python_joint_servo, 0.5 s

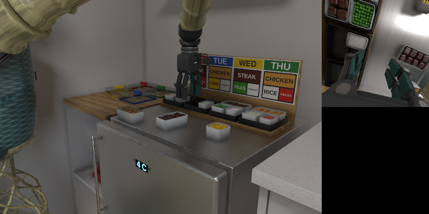R joints 125 39 46 111 -69 -63 -43, 701 -179 94, 1 1 -100, -99 -16 -1, 66. Torso joints 605. Base. Camera 76 -925 315, 53 80 -27, 83 -56 -1
arm.servo_j([2.189, 0.672, 0.805, 1.930, -1.212, -1.099, -0.742])
arm.gripper.move(0.066)
torso.move(0.605)
base.move(0.000, 0.000, 0.000)

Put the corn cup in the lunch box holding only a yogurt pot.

arm.servo_j([2.272, 0.898, 0.700, 2.005, -1.289, -1.149, -0.869])
